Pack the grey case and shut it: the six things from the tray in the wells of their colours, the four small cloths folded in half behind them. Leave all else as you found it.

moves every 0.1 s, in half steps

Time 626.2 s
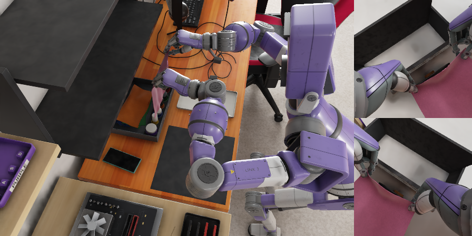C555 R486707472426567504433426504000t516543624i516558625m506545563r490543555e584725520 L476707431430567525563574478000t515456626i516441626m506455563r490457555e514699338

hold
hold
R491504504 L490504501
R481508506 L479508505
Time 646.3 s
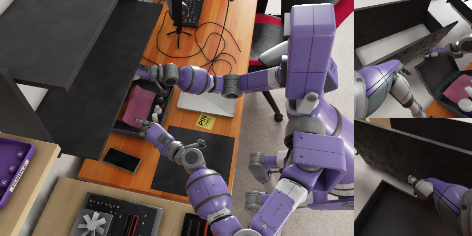C555 R434723452408537487463407495000t564596580i523581605m505583610r487579606e554757471 L468729393444570543556571457072t515512623i515394624m507457574r490460566e540712293

R515504497m500501501
Rr500496499
hold
Rr500497499
R500502500501500498500
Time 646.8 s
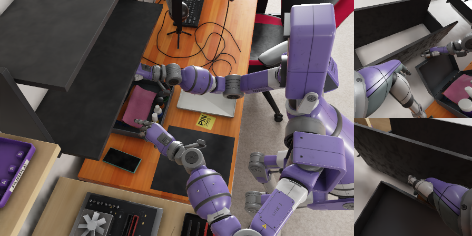C555 R436723451408537486463407495000t564596580i523581605m505584611r487577606e555758472 L468729393443570543556571457072t515512623i515394624m507457574r490460566e540712293

R507504499502498492500
R517504498500498487500r500498499e508496523
R523504496500498484500
R523504495502498483500
